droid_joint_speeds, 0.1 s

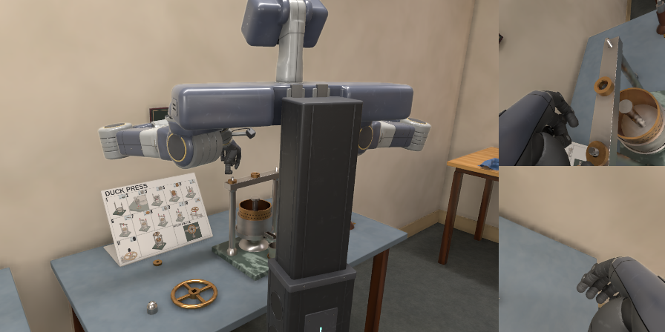R joints 72 85 -80 81 78 -62 9, 560 -422 354, 0 1 -100, 100 0 0, 54, tips 15 12 124, 21 81 125, 4 81 125, -13 82 122, -27 84 110. L joints 29 83 -84 109 58 -70 46, 454 -8 342, 3 0 -100, -80 60 -2, 28, tips 16 -17 107, 16 -77 107, 6 -44 74, -10 -40 66, -21 -39 59. Torso joints 663. Base. Camera -752 391 740, 90 -34 -28, -35 -94 2

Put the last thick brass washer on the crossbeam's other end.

[0.00, 0.00, 0.00, 0.00, 0.00, 0.00, 0.00, 0.44, 0.000, 0.000, 0.000, 0.000, 0.000, 0.000, 0.000, 0.000, 0.000, 0.000, 0.000, 0.000, 0.000, 0.000, 0.000, 0.02, 0.06, 0.07, 0.03, 0.00, -0.15, 0.18, 0.70, 0.000, 0.000, 0.000, 0.000, 0.000, 0.000, 0.000, 0.000, 0.000, 0.000, 0.000, 0.000, 0.000, 0.000, 0.000, 0.000, 0.000, 0.000, 0.00]
